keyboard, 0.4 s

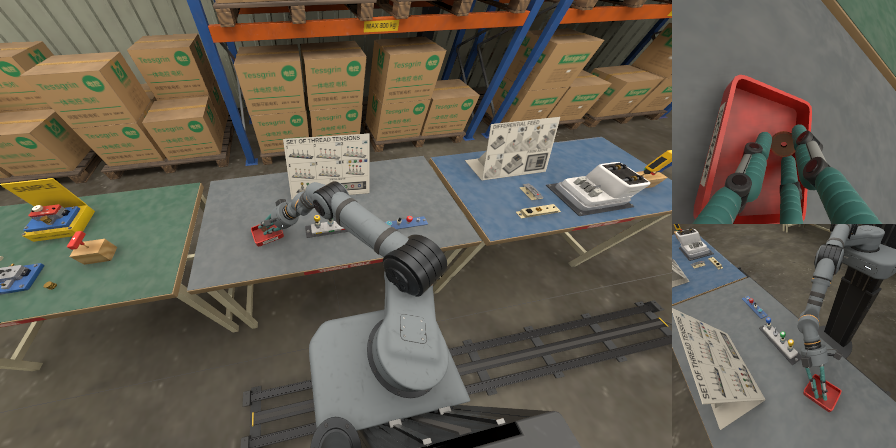R -329 849 622, -69 71 12, -72 -70 1, 27. Camera 880, 0 80 61, 100 0 0

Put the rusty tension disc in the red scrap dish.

> z12
